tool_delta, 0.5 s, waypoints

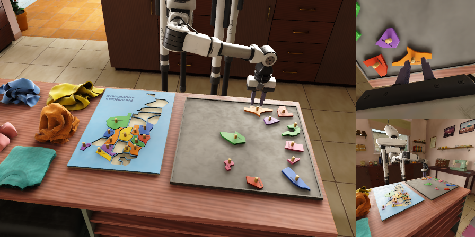R 348 789 1061, 0 100 0, -100 0 9, 28. Base. Camera 1631, 0 64 77, 100 -1 0

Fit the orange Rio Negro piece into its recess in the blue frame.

R496491511500500500500
